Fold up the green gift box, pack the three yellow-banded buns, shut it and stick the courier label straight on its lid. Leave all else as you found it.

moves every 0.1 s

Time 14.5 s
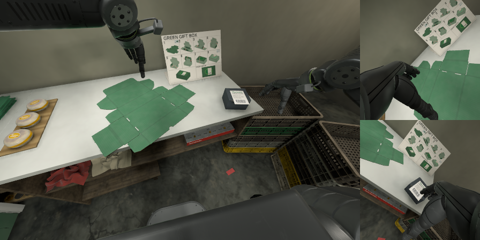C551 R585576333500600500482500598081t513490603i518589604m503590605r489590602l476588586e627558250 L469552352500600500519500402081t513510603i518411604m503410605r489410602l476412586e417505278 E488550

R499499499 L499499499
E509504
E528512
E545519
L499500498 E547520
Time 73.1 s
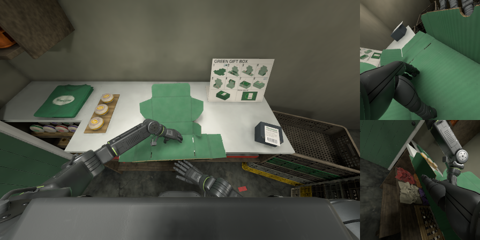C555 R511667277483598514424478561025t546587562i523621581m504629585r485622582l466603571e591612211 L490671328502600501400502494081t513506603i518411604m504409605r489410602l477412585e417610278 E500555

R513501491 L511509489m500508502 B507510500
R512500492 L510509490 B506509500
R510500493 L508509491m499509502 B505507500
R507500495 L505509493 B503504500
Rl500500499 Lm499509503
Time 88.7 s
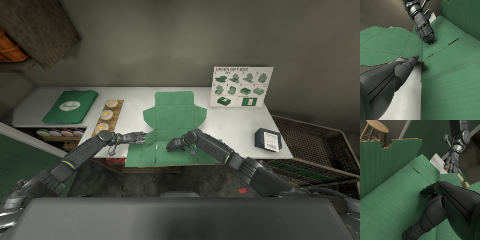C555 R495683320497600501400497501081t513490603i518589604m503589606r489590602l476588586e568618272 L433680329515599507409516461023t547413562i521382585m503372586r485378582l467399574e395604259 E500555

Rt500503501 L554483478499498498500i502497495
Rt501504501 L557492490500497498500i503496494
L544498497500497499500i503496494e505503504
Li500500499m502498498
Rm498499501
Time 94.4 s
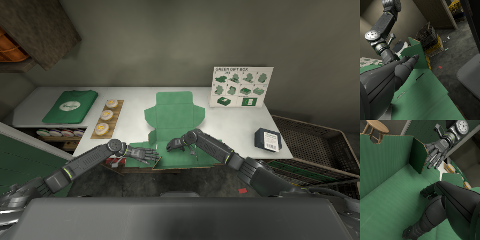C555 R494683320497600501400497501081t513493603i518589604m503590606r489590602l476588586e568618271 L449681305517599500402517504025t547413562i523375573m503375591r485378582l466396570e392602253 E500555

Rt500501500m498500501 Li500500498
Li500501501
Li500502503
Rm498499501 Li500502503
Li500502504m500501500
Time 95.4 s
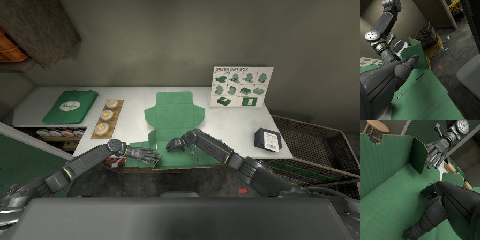C555 R494683319498600501400498501081t513492603i518589604m503590605r489590602l476588586e568618272 L449681304517599500402517504025t547413562i523377578m503374589r485378582l466396570e392602253 E500555

hold
Li500502502
Lm500501500
Lm500497496
Rm499499502
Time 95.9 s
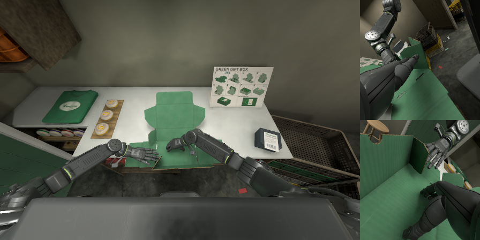C555 R494683319498600501400498501081t513492603i518589604m503590605r489590602l476588586e568618272 L449681304517599500402517504023t547413562i523379580m503375591r485378582l466396570e392602253 E500555

hold
hold
Lm500501500
hold
Li500500501m500497496
L498500501500499500500
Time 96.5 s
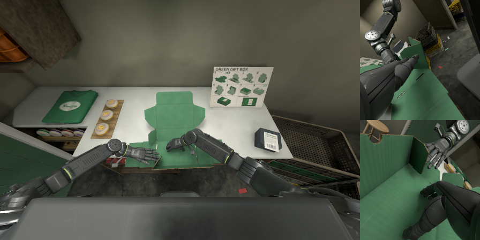C555 R494683319498600501400498501081t513492603i518589604m503590605r489590602l476588586e568618272 L449681304517599500402517504022t547413562i522379581m503376592r485378582l466396570e392602253 E500555

L483497508500495500500i500501502
L464493514500489500500i501500500
L447492511500483500500i500501501
L438493501500479500500i500499498
L438496486500477500500i500499498m500501500
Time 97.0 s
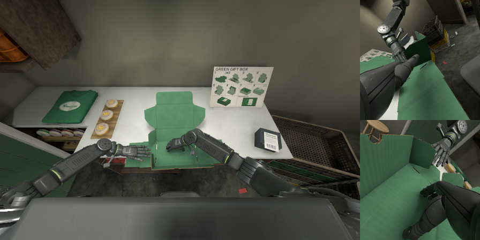C555 R494683319498600501400498501081t513492603i518589604m504590605r489590602l476588586e568618271 L435679308517598502402518489023t547413562i523381584m503374589r485378582l466396570e387598250 E500555

Rt499501500 L443498474500476500500m500497496
L456500464500476500500e478470461
L469501455500476500500
L481504447500476500500
L487506440501477499500m500501500
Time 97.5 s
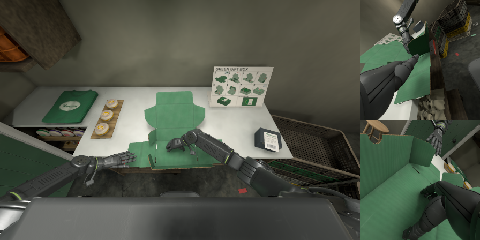C555 R495683320498600501400497501081t513492603i518589604m503590605r489590602l476588586e568618272 L418679294517598508411518458023t547413562i523381584m503374589r485378582l466396570e379587234 E500555

L490509435501478498500m500498497e508490434
L491510434501480498500e519498428
L492508448500485499500
hold
hold
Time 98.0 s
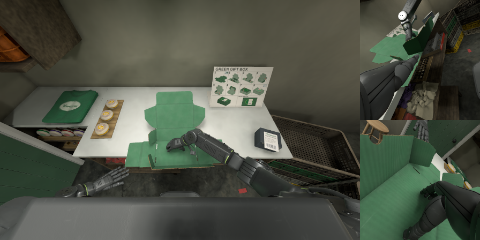C555 R495683320498600501400498501081t512492603i518589604m503590605r489590602l476588586e568618272 L415681273517598513424521439022t547413562i523381584m503374590r485378582l466396570e383585212 E500555

hold
Rt501501500
hold
Rm499498502 L500500500
hold
hold
hold
hold
hold
hold
Rm500498502
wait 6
Lt512506500i500497496m500495494l500501501
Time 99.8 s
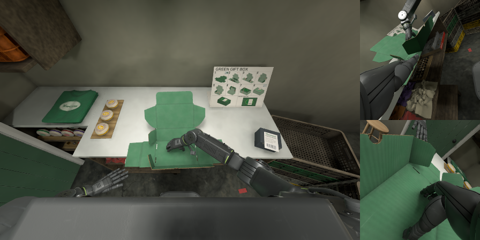C555 R495683320498600501400497501081t513492603i518589604m503590605r489590602l476588586e568618272 L414682271516598513425521438022t547413562i523381584m503374590r485378582l466396570e384585210 E500555

Lt528526506
Lt527526507l500501501
Rt501501501 Lt521527506i500497496m500499498
Lt514529506
Lt509535508
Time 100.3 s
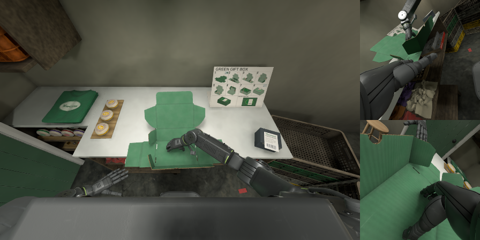C555 R494683320498600501400498501081t513492603i518589604m503590605r489590602l476588586e568618272 L415682271516598513425521438057t579446570i522380583m503372587r485378582l466397572e384585210 E500555

Rt501501500m499498502 Lt504537508m500498497
Lt498538507
Lt495537503
Rt501502501 Lt491535500
Lt487527503
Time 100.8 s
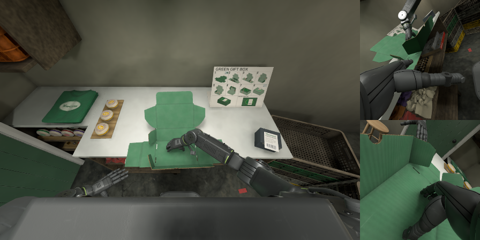C555 R494683320497600501400497501081t513492603i518589604m503590605r489590602l476588586e568618272 L415682271516598513425521438081t578503580i522380583m503373588r485378582l466397572e384585210 E500555

Lt485517505
Rt501501500 Lt486509507
Lt482506508
Lt479505508
Lt479505507
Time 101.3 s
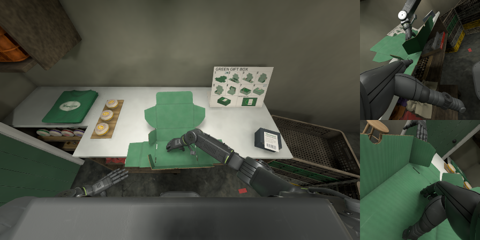C555 R494683320497600501400497501081t513492603i518589604m503590605r489590602l476588586e568618272 L415682271516598513425521438081t552520592i522380582m503372588r485378582l466397572e384585210 E500555

Lt476502506
L500500502t476501504
Rt501502500 Lt477501502
Lt483499501
Rt501501500
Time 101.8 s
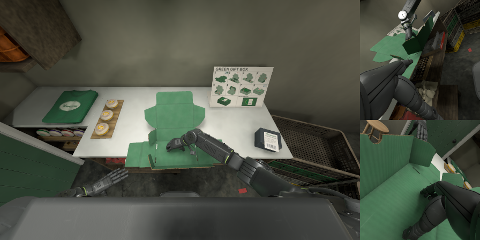C555 R494683320497600501400497501081t513493603i518589604m503590605r489590602l476588586e568618272 L414682272516598513425521438081t517521599i522380582m503372587r485378582l466397572e384585210 E500555

Lt496500500
hold
hold
hold
Rt500501500
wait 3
L505501500501493496500e512509486
L509501499501486492500e522515476
L513502498501481489500e530520469
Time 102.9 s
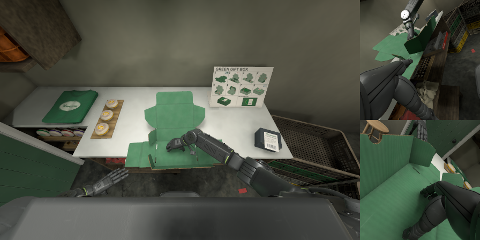C555 R495683320497600501400497501081t513493603i518589604m503590605r489590602l476588586e568618272 L416682272519597515429524434081t513520599i522379582m503372587r485378582l466397572e386587207 E500555

L514502498501478488500e535521467
L515503498501478488500e538521469
Rm500499502 L515503499501477488500i500499499e542522470
L515504499501477487500e545522473
L515505499501477487500e545521476
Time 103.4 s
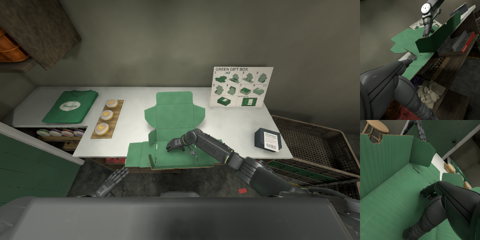C555 R494683320497600501400497501081t513493603i518589604m503590605r489590602l476588586e568618272 L422683271529593523457534417081t513521599i522379581m503372587r485378582l466397572e401595195 E500555

L515506499501477487500i500501500e549521479
L516508500501477487500i500501500e550520482
L516509500501478487500i500501500e552520486
Rm500498502 L515510501501478487500e554520490
L515512501501478488500
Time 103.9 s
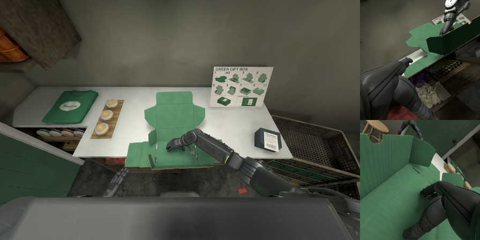C555 R494683320497600501400497501081t513493603i518589604m503590605r489590602l476588586e568618272 L427685271536587533487540409081t513521599i522380581m503372587r485378582l466397572e420603188 E500555

L515514501501477488500
L516517502501477488500
L515522504501478488500
L513534510500481489500
L510545516500485491500
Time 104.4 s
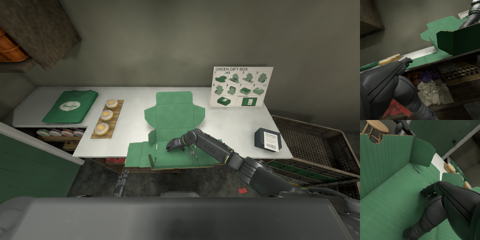C555 R494683320497600501400497501081t513493603i518589604m503590605r489590602l476588586e567618272 L433691272538580546522540411081t513521599i522380581m503372587r485378582l466397572e439611190 E500555

L506543527
L503533535e503525542
L501514535499498499500e496514526
L499495530
L499475519
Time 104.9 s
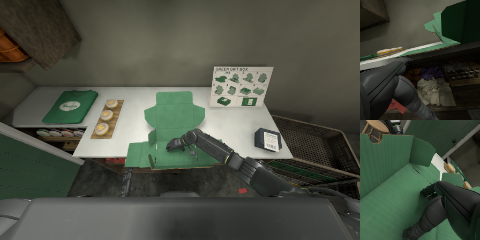C555 R494683320497600501400497501081t513493603i518589604m504590605r489590602l476588586e568618272 L435704282539577550534539414081t513521599i522380581m503372587r485378582l466397572e442620203 E500555

L501459512
Rm499497502 L505447512i500499500
L511439517i500501502e483476468
L522437518i501501502e484477471
Rm500497502 L534439516i502500500e488479475
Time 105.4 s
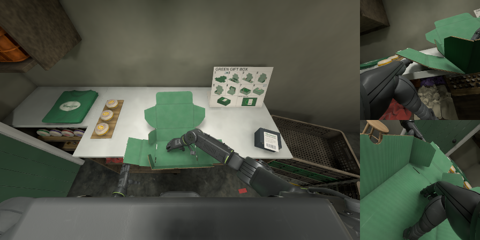C555 R494683320497600501400497501081t513493603i518589604m503590605r489590602l476588586e567618272 L438684289538578549534538414081t513521599i522381583m503371586r485378582l466397572e437612192 E500555

L547446512i503498498
L556453509i503497496
L563463506i502497496
L564473505i501495492
L548483504i500495492
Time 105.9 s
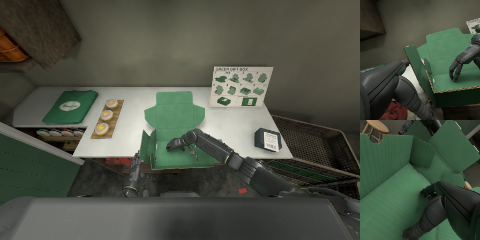C555 R494683320497600501400497501081t513493603i518589604m503590605r489590602l476588586e568618272 L459666292538578550534538414081t513521599i524378580m503371586r485378582l466397572e441607186 E500555

L528491503i499495492
Li498495492
Li499495492
hold
Li502501501
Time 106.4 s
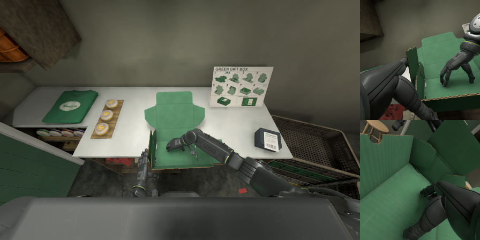C555 R494683320497600501400497501081t513493603i518589604m503590605r489590602l476588586e567618272 L466664292538578550534538414081t513521599i521372570m503371586r485378582l466397572e446607185 E500555

Rm500496502 Li503506509
L496501501i504512515
L481505500i503514516
Rt501501501 L463510499i501514514m500499499
L450517499i499511510
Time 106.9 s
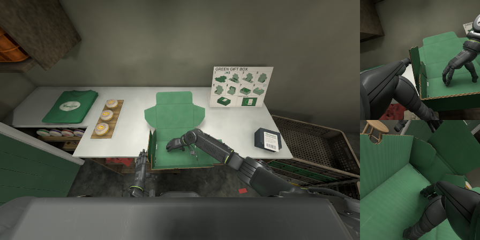C555 R494683320497600501400497501081t513493603i518589604m503590605r489590602l476588586e567618272 L464664292538578550534538414081t513521599i525384585m503371586r485378582l466397572e443607185 E500555

L446522499i496502503
L447529499i495493495e481507511
Rt501501500 L453533499i494486485m500501500e487510514
L466527500i497489487e492509512
Li502495494m500501500e497505507
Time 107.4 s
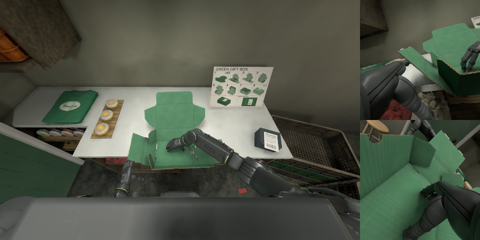C555 R494683320498600501400498501081t513493603i518589604m503590605r489590602l476588586e568618272 L443675291539578550534538414081t513521599i518378579m503371586r485378582l466397572e436610189 E500555

Li504501501
Li503503504
Li502502503
hold
hold
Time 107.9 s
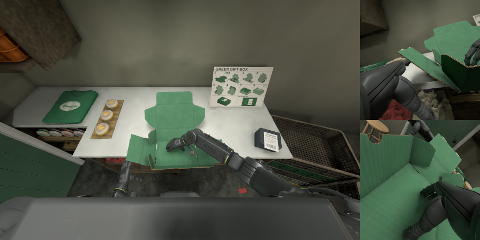C555 R494683320498600501400498501081t513493603i518589604m503590605r489590602l476588586e567618272 L441677291538578550534538414081t513521599i522379581m503372585r485378582l466397572e435610190 E500555

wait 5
Rm500497502
hold
hold
hold
hold
Rt500502500
hold
hold
hold
R503489498t499508503i500498501m500495501r500496500l500498501
R505469498t499506502i500495501m500494500r500494500l500497502
R513451496r500494500
R524443494t500501500i500495501m500496500r500494500
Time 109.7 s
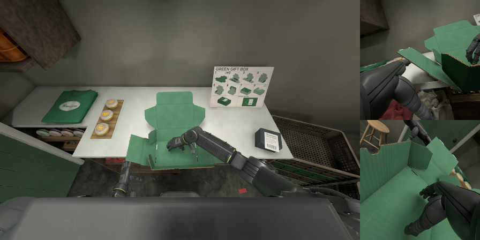C555 R495679318500600500400500501074t512499605i518585605m503585605r489585602l476586587e572616271 L441677291538578550534538414081t513521599i523379581m503372585r485378582l466397572e436610189 E500555

R537447495498500499500t500499500i500498500m500499500l500497502
R546454502496499499500t501518500i500490501m500495500l500496502
R550463516494499500500t500500499i500499500m500498500l500499501
R551471529491498500500t500506500i500497500m500497500l500498501
R549479540489498500500t500491499i500502499m500499500e517470529
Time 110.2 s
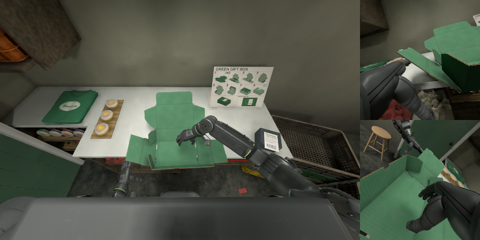C555 R512659321501600496400501500062t513505605i518579606m503580605r489580602l476582589e586610273 L441677291538578550534538414081t513521599i523379581m503372585r485378582l466397572e435610189 E500555

R547484547487498500500e510463540
R544489551487498500500e500459547
R541492552488499500500e490460546
R530494539492500500500e488471535
Re492482520
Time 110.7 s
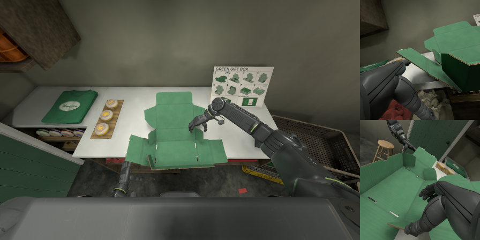C555 R529655339500598479400500497068t513499604i518579605m503580605r489580602l476581589e586596288 L441677291538578550534538414081t513521599i523379581m503372585r485378582l466397572e435610189 E500555

hold
R503499501500500500500
hold
hold
hold
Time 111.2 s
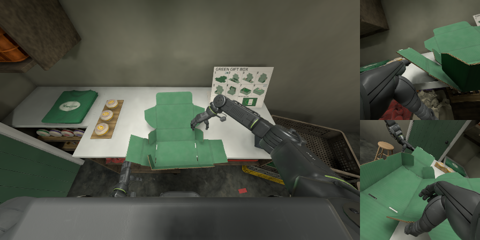C555 R531655341500597478400500498068t513499604i518579605m503580605r489580602l476581589e585594290 L441677291538578550534538414081t513521599i523379581m503372585r485378582l466397572e436610189 E500555

hold
hold
R499507498499500500500
R499515497497500500500e492500505
R498522497
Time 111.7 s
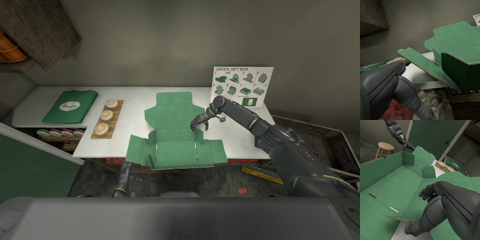C555 R531657341500597476400500498068t513499604i518579605m503580605r489580602l476581589e584594291 L441677291538578550534538414081t513521599i523379581m503372585r485378582l466397572e436610189 E500555

R498524497497500499500
R498525496497500499500
R498524496497500499500
R499518496
R499510498499499500500
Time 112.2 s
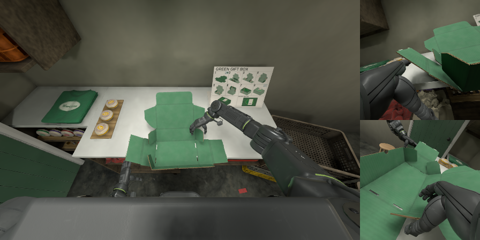C555 R530667340501596472400500497068t513499604i518579605m503580605r489580602l476581589e578596292 L441677291538578550534538414081t513521599i523379581m503372585r485378582l466397572e436610189 E500555

hold
R500500499
R500499499500500500500
hold
Rt500504500i500497500m500497500r500496500l501498501
Rt500507500i500494500m500495500r500494500l501496502
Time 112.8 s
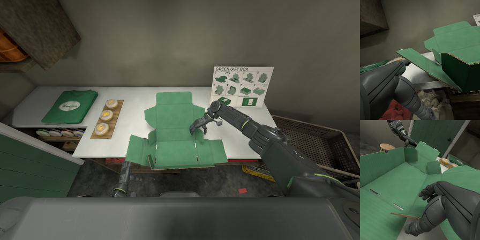C555 R530667340501596472400500497066t513500604i518579605m503579605r489579602l476581590e577597292 L441677291538578550534538414081t513521599i523379581m503372585r485378582l466397572e436610189 E500555

R499500499m500495500r500494500
R498500499t500506500i500494500m500495500r500494500l500496501
Rt500506500i500494500m500495500r500494500l500495501
R498499499t500505500i500495500m500495500r500494500l500493501
R498499499t500505500i500495500m500495500r500495500l500494500
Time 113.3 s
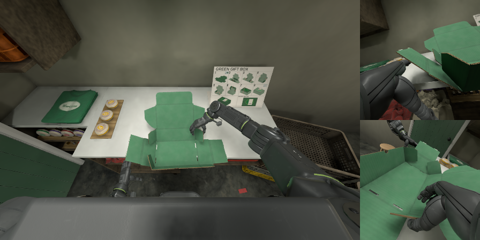C555 R529667340501596472400500497047t513510604i517569605m503570605r489569602l477571592e576597292 L441677291538578550534538414081t513521599i523379581m503372585r485378582l466397572e436610189 E500555

R498499499t500505500i500495500m500495500r500495500l500495500
R498499499i500495500m500495500r500495500l500496500
R498499499t500504500i500495500m500495500r500495500l500495500
R497500499t500504500i500495500m500495500r500496500
Rt500504500i500495500m500495500r500496500l500496500
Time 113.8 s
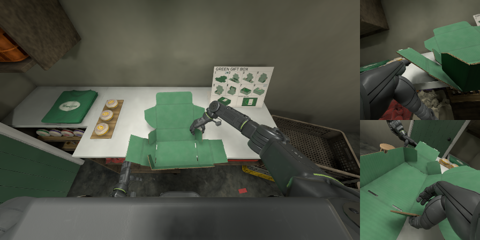C555 R528667340501596472400500497033t513516604i517561605m504562605r489562602l477564592e576597293 L441677291538578550534538414081t513521599i523379581m503372585r485378582l466397572e436610189 E500555

R498500499t500504500i500495500m500495500r500496500l500495500
R498499499t500504500i500495500m500495500r500496500
R498499499t500504500i500495500m500495500r500496500l500495500
R497499499t500504500i500495500m500495500r500496500l500495500
Rt500504500i500495500m500495500r500496500l500495500
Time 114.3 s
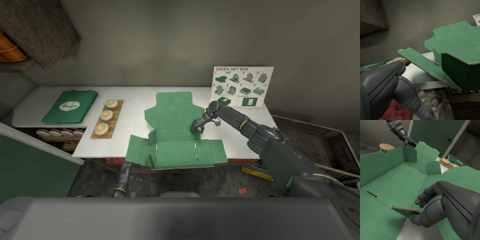C555 R528667340501596472400500497021t513520604i517553605m504555605r489555602l477556592e576597293 L441677291538578550534538414081t513521599i523379581m503372585r485378582l466397572e436610189 E500555

R497499499t500505500i500495500m500495500r500496500l500495500
Rt499505500i500495500m500495500r500496500l500495500
Rt499500500i500495500m500495500r500496500l500495500
Ri500495500m500495500r500496500l500495500
Ri500494500m500495500r500496500l500495500
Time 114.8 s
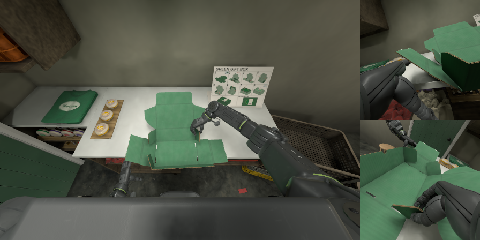C555 R527667340501596472400500497012t512522605i517546606m504547606r489549602l477548592e575597293 L441677291538578550534538414081t513521599i523379581m503372585r485378582l466397572e436610189 E500555

Rm500494500r500496500l500495500
Rt501508499i500497499m500498499r500494500
Rt502523493i499490495m500495497r500495500
Rt505537483i498483491m500492495r500493500l500495500
Rt506540474i498479487m501489494r502490497
